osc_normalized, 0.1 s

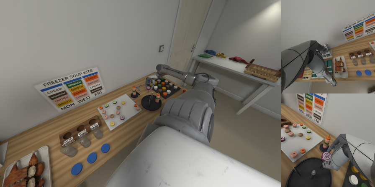R 394 -727 178, 2 29 -96, 100 -6 0, 22, tips 14 24 134, 17 76 135, 7 48 68, -11 46 60. L 473 118 636, 0 0 -100, -100 0 0, 104, tips 9 10 133, 25 -112 135, 6 -113 135, -11 -113 131. Base. Head -59 43. Camera 96 -74 764, 37 -63 -68, -86 -51 0

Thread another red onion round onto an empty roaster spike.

[0.000, 0.001, -0.048, 0.000, 0.000, 0.000, 0.87, 0.000, 0.000, 0.000, 0.000, 0.000, 0.000, 0.000, 0.000, 0.000, 0.000, 0.000, 0.000, 0.000, 0.000, 0.000, 0.000, 0.000, 0.000, -1.00, 0.000, 0.000, 0.000, 0.000, 0.000, 0.000, 0.000, 0.000, 0.000, 0.000, 0.000, 0.000, 0.000, 0.000, 0.000, 0.000, 0.000]
